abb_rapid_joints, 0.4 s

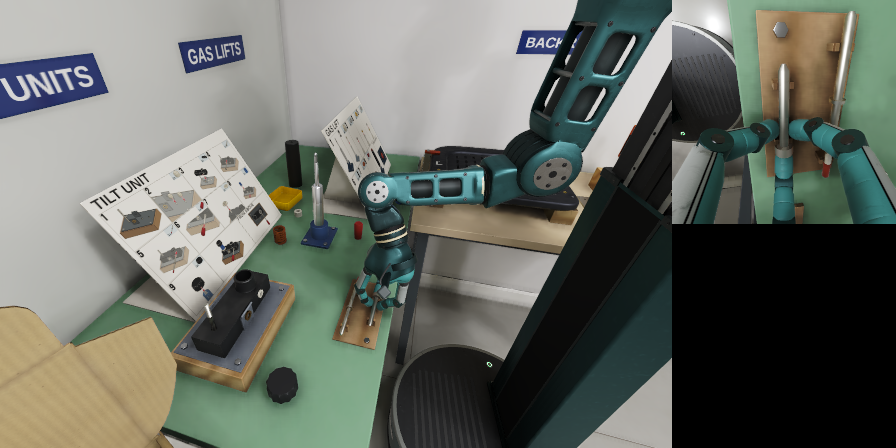R joints -5 -1 86 25 -105 42, 348 63 26, 17 -1 -98, 79 -60 14, 19, tips 0 -14 153, 12 7 153, -23 13 153. Torso joints 811. Base. Camera 355 516 529, 14 -81 -57, -99 -16 -1
MoveAbsJ [-4.7,-1.2,85.7,24.9,-104.9,41.9], vmax, fine, tool0;
g_MoveTo 19.5;
Set_thumb [0.0,-13.7,153.0];
Set_index [11.8,6.8,152.9];
Set_middle [-23.1,13.4,152.7];
Set_torso [811.2];
Set_base [0.0,0.0,0.0];

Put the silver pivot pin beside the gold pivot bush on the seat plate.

g_MoveTo 10.3;
Set_thumb [0.0,15.6,133.4];
Set_index [-23.0,-12.6,122.5];
Set_middle [12.3,-6.9,127.5];
Set_base [0.2,0.0,0.0];
